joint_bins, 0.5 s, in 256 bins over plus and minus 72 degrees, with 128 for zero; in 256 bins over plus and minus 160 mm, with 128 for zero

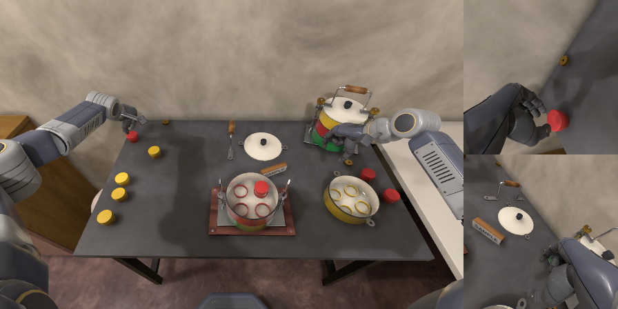R joints 67 65 -75 81 78 -64 -20, 554 -327 899, -1 6 -100, 89 45 2, 35, tips 15 13 124, 15 81 125, 6 44 74, -10 40 66, -21 39 60. L joints 35 79 -100 36 72 -37 -2, 722 406 846, 4 33 -94, -99 14 0, 20, tips 15 -29 124, 21 -64 126, 4 -64 126, -12 -65 121, -27 -67 109. Torso joints 559. Base. Head 0 50. Camera 111 0 1416, 64 0 -77, 0 -100 0

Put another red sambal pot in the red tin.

136 125 136 99 139 124 104 92 128 128 128 128 128 128 128 128 128 128 128 128 128 128 128 128 128 128 128 128 128 128 52 128 128 128 128 128 128 128 128 128 128 128 128 128 128 128 128 128 128 128 128 128
